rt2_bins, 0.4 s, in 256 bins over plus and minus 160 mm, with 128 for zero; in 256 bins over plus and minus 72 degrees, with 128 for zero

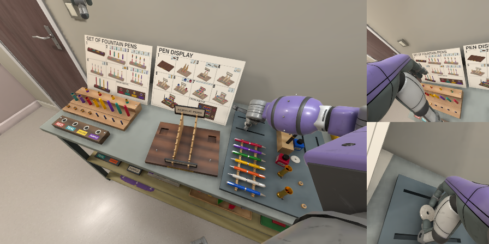R 416 -501 10, 0 0 -100, 47 -88 0, 18, tips 16 23 106, 17 67 107, 6 43 73, -10 41 65. L 574 32 504, 0 0 -100, -100 0 0, 96, tips 15 12 123, 21 -106 124, 4 -106 125, -13 -107 122. Base. Head -21 50. Camera 99 -27 591, 60 -23 -77, -36 -93 0

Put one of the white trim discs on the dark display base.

0 126 130 138 128 128 128 222 129 129 128 129 126 128 128 128 126 128 128 126 128 128 128 128 128 128 0 128 128 128 128 128 128 128 128 128 128 128 128 128 128 128 128 128
